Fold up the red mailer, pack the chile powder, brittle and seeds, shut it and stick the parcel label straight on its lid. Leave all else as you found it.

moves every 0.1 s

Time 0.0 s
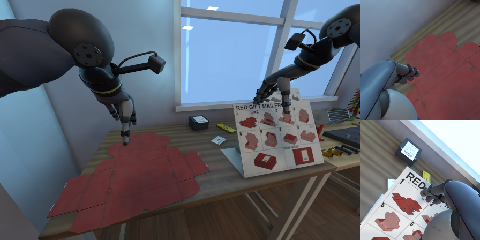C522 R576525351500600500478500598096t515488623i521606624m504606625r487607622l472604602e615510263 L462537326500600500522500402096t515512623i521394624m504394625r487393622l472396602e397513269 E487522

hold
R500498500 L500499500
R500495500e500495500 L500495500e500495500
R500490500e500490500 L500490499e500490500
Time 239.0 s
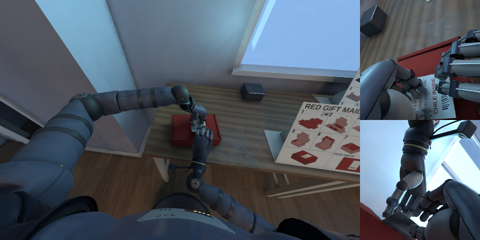C552 R523619328527535590503406535012t515534624i521560625m504560625r488561621l473562610e576628229 L520623342494600494408492462021t515471624i521435626m504435625r487435622l473432609e422569319 E505552

R500498491 Lm500498501
R500499494
hold
Li500499500
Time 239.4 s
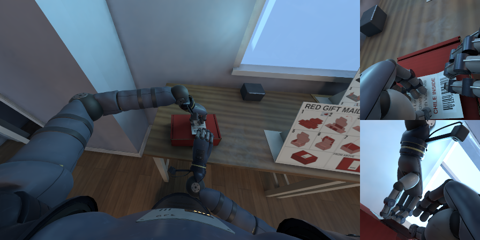C552 R523618325527534590503406535012t515534624i521560625m504560625r488561621l473562610e577628227 L520622342494600494408492462021t515471624i521435626m504435625r487435622l473432609e422569319 E505552

hold
R502500501499499500500
R509499502495496501500e515495500
R517497504490493502500e527491498 Lm499498501
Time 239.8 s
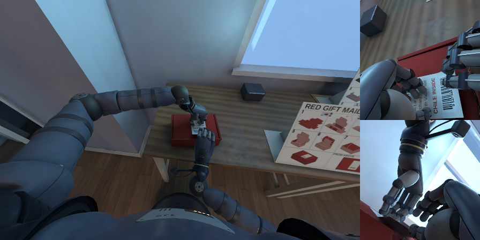C552 R525618326523539589502408540012t515534624i521560625m504560625r488561621l473562610e580627227 L520623342494600494408492462021t515471624i521434626m504435625r487435622l473432609e423569319 E505552

R521496505487491503500 Li500501500m499498501
R522497505486490503500
R522497505486490502500
R521497506486490502500
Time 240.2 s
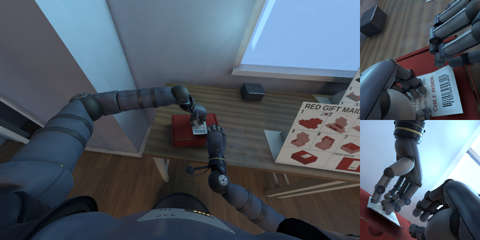C552 R534618328509558581498419558012t515534624i521560625m504560625r488561621l473562610e594621226 L520622342494600494408492462021t515471624i521435626m504434625r487435622l473432609e422569320 E505552

R521497506486490503500
R521497506486491503500
R521498506486491502500
R519499506487491502500
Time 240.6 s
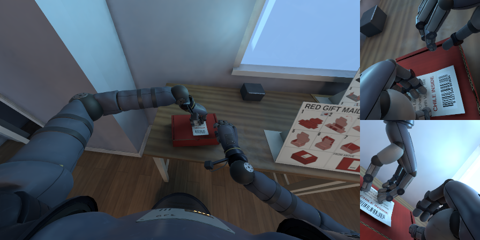C552 R543617330496573568492432573012t515534624i521560625m504560625r488561621l473562610e610610231 L520622342494600494408492462021t515471624i521435626m504434625r487435622l473432609e422569319 E505552

R515504504490493502500 Lm501499501
R510510502493495502500 Lm501499501
R505511501 L500502495m501499501
R501509501 L502502489m500499500
